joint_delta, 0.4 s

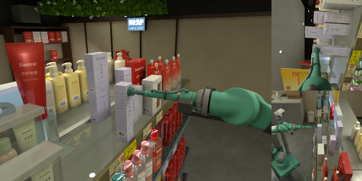R joints -41 -31 -6 112 12 19 56, 399 326 1474, 70 71 0, 16 -16 -97, 0. Torso joints 431. Camera -137 479 1652, 91 -29 -30, -31 -95 -1

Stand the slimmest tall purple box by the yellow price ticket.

R491495497504452501543540
